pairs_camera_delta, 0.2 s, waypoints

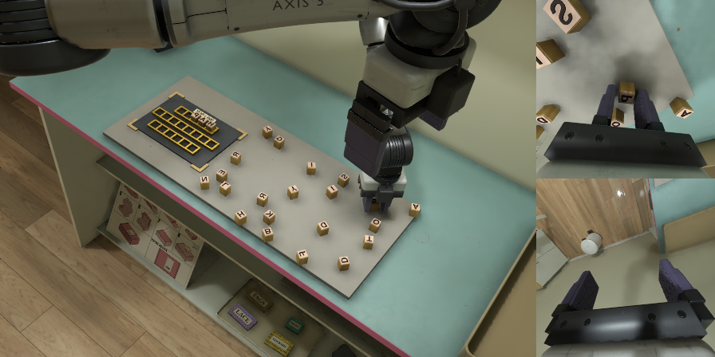R 128 -45 587, -6 67 74, 74 -46 48, 94. L 250 57 1383, -6 67 74, 100 2 6, 31. Base. Camera 1082, 6 -67 -74

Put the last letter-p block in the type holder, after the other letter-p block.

R: position x=+0 y=+0 z=+0 | L: position x=+0 y=+0 z=+1 grip=-31
